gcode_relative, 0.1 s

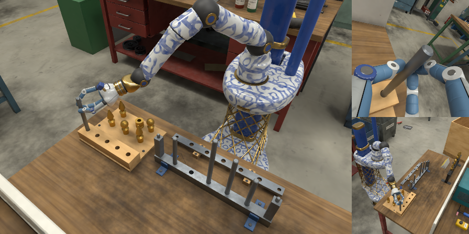R 676 -457 157, 76 -58 -30, -60 -80 1, 12, tips 0 -17 146, 10 9 144, -8 9 144. Base. Camera 1081 213 777, -61 -38 -69, -53 85 0

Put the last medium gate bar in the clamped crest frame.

G91 G1 X0.0 Y0.0 Z0.0 A0.0 B0.0 C0.0 S0.0
M100 (thumb) 0.0 -1.0 0.5
